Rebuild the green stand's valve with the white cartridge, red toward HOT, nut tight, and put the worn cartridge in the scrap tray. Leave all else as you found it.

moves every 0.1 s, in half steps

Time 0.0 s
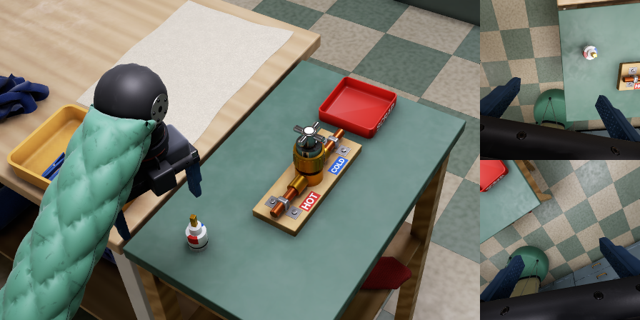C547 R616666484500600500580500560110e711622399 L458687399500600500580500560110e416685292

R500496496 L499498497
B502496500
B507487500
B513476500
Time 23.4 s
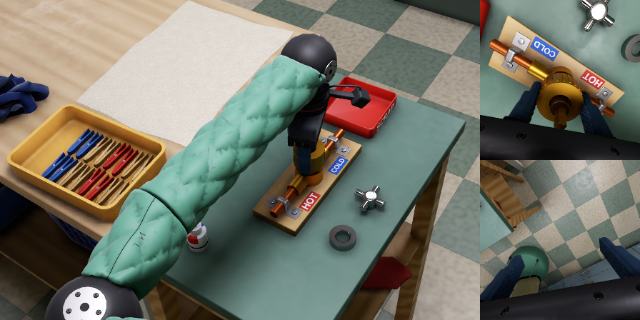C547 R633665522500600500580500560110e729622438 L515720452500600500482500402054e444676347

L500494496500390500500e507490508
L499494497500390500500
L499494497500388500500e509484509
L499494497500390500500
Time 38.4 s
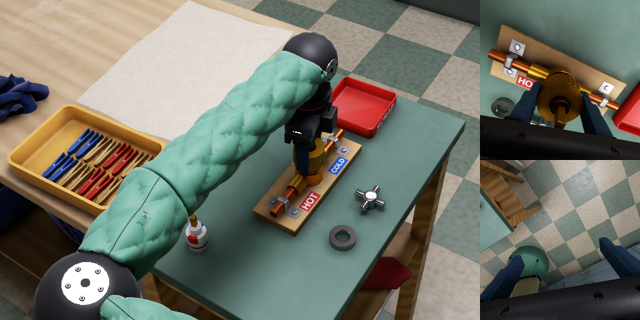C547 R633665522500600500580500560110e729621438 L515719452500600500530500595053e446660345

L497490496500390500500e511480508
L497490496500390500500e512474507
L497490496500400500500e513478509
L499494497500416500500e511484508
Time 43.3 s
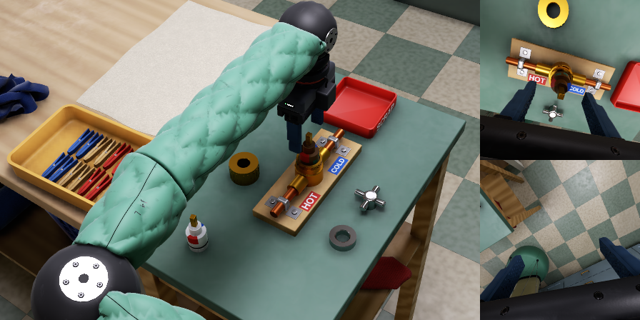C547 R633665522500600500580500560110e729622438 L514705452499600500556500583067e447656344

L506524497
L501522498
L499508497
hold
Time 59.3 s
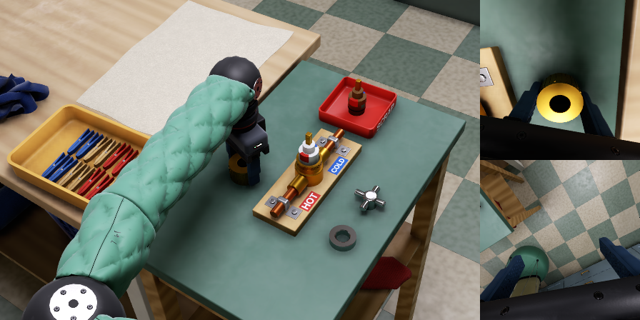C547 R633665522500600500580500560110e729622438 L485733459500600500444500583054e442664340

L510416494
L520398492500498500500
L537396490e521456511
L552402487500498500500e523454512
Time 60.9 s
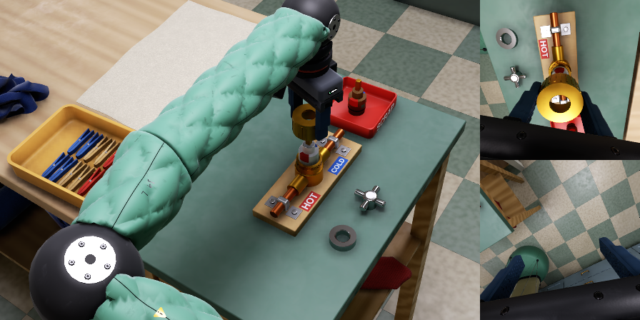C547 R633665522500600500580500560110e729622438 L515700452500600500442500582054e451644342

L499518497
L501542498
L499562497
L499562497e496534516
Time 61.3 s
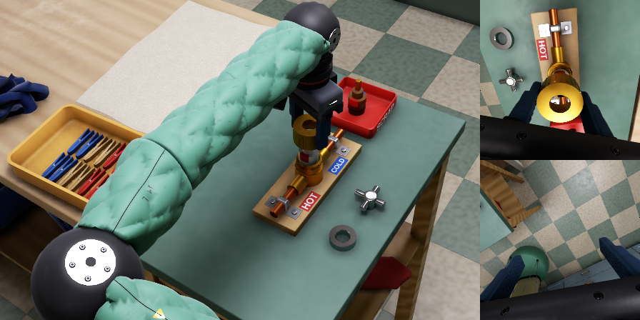C547 R633665522500600500580500560110e728622438 L515707452500600500442500582054e450648343

L499554497e498532517
L502538496e501524516
L502526496e500520513
L499522497e502520514
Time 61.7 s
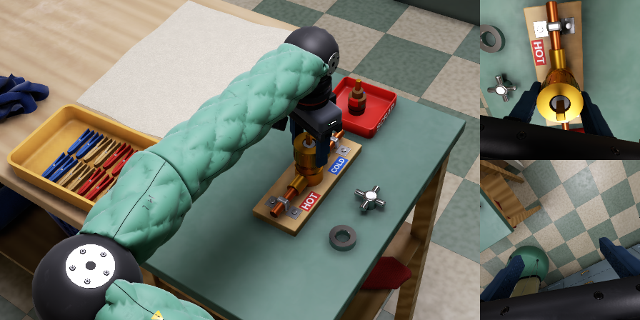C547 R633665522500600500580500560110e729621438 L515717452499600500442500582054e449652344

L499514497e502516513
L499504497
hold
hold
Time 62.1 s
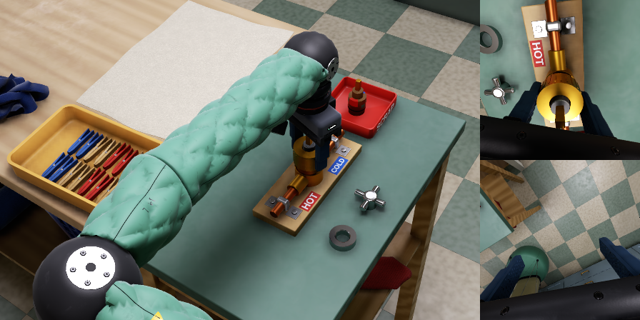C547 R633665522500600500580500560110e729622438 L515719452500600500442500582054e449653344

L499502497501534498500
L499502497501568498500
L499502497500592500500e498530512
L501502498500606500500
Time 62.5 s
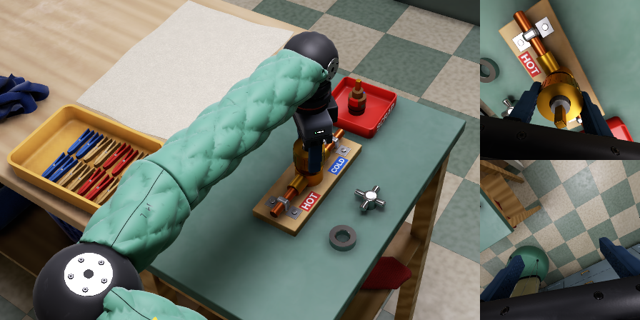C547 R633665522500600500580500560110e728622438 L515719452500600500488500599054e448656345

L501502498500612500500e497536514
L501502498500616500500
L499502497498614499500e501532516
L499502497498614499500
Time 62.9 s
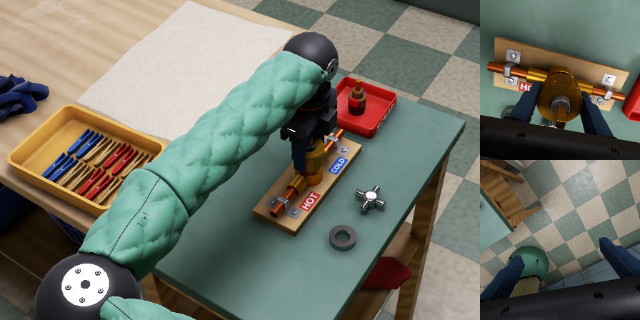C547 R633665522500600500580500560110e728622438 L515719452500600500565500576054e446662345

L499502497500614500500e499530511
L501502498500612500500
L501502498500614500500e502530514
L501502498500614500500
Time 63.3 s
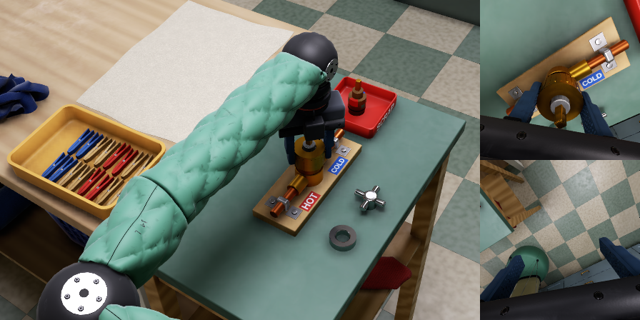C547 R633665522500600500580500560110e728622438 L515719452500600500600500506054e445666346

L501502498500614500500e503528515
L501502498500614500500
L501502498500612500500e504522514
L501502498500612500500
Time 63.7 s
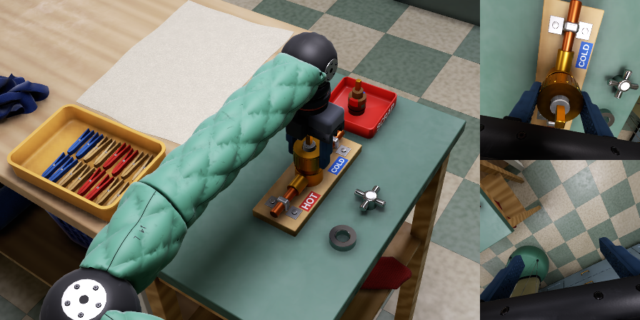C547 R633665522500600500580500560110e728622438 L515719452500600500572500431054e445670346

L501502498500612500500
L501502498500614500500e504524514
L501502498500614500500
L501502498500614500500e503520511
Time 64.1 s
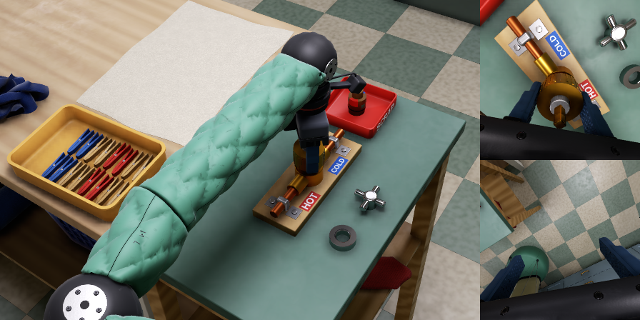C547 R633665522500600500580500560110e728622438 L515719452500600500500500400054e444674347

L501502498500614500500
L501502498500616500500
L501502498500612500500e505518512
L501502498500614500500
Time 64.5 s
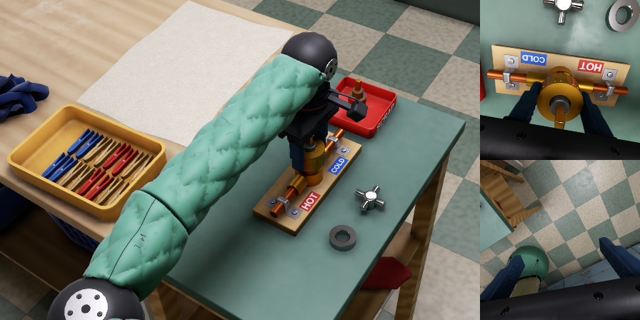C547 R633665522500600500580500560110e728622438 L515719452500600500427500431054e444677348

L501502498500616500500
L501502498500614500500e505518512
L501502498500614500500
L501502498500602500500
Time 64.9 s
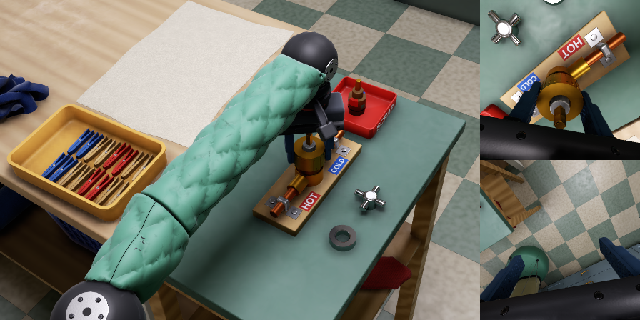C547 R633665522500600500580500560110e728622438 L515719452500600500400500505054e444680348

L501502498500590500500e503520508
L501502498500558500500
L501502498500526500500
hold
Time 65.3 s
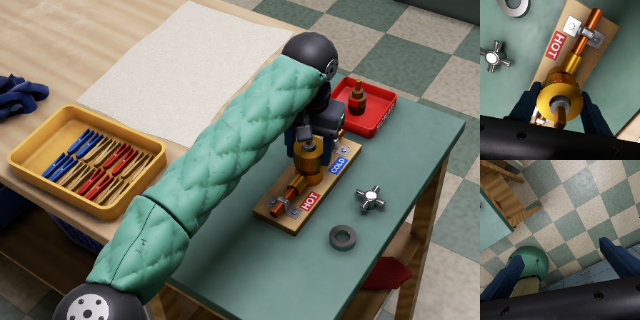C547 R633665522500600500580500560110e729621438 L515719452500600500408500538054e444681349

hold
L501502498500502500511
hold
hold
hold
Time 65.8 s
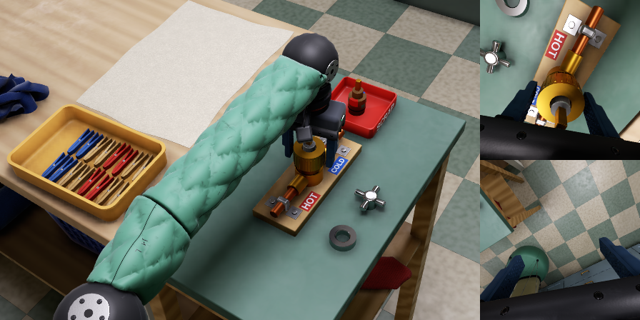C547 R633665522500600500580500560110e729621438 L515720452500600500408500539065e444682349

L498494495500488500500
L498494495500458500500
L499496497500426500500e503498504
L501498498502404501500
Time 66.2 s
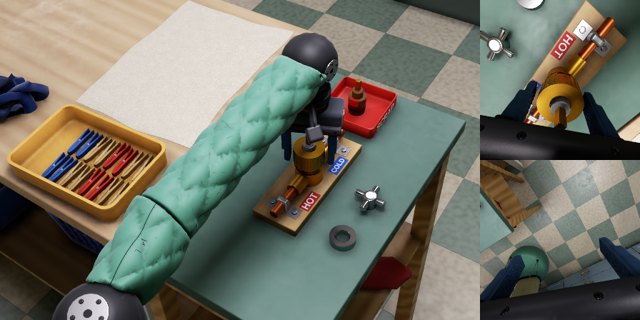C547 R633665522500600500580500560110e729621438 L515720452500600499401500512065e444681348

L499496497502394501500e504490505
L499496497500390500500
L499496497500388500500e504490505
L501498498500386500500
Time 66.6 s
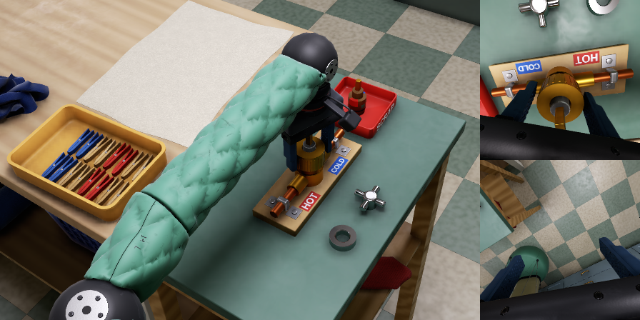C547 R633665522500600500580500560110e729622438 L515720452500600500422500437065e444678348

L499496497500388500500e504490505
L499498497500388500500
L499496497502386501500
L501498498500388500500e507490508
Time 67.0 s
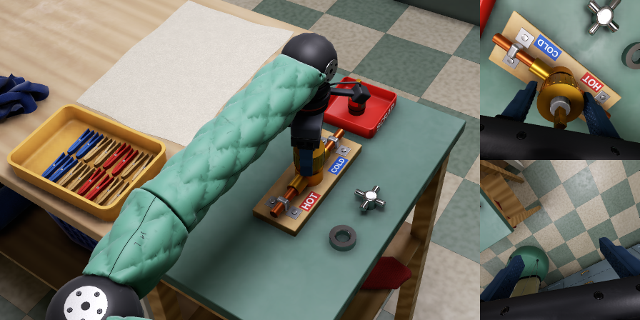C547 R633665522500600500580500560110e729622438 L515720452500600500492500400065e444675347

L499496497500386500500
L499494497500388500500e506486505
L500496496500386500500
L502496496500388500500e506486505
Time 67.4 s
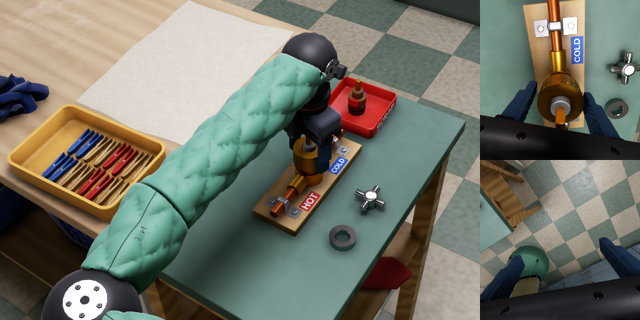C547 R633665522500600500580500560110e729622438 L515719452500600500568500427065e445671347

L499496497500388500500
L499496497500388500500
L499498497500388500500e506488505
L501498498500388500500
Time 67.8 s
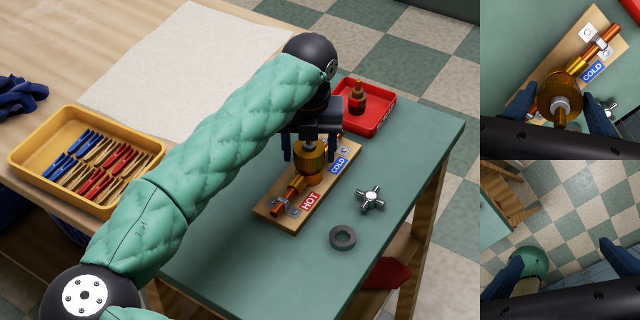C547 R633665522500600500580500560110e729622438 L515720452500600500600500500065e445668346

L501496498500390500500e508484506
L499498497500386500500
L499494497502392501500e508484506
L500496496500406500500
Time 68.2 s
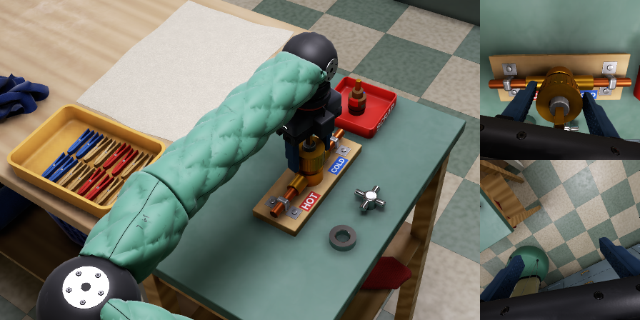C547 R633665522500600500580500560110e729621438 L515720452500600500570500572065e446663346

L500496496500428500500
L499498497500462500500e507496508
hold
hold
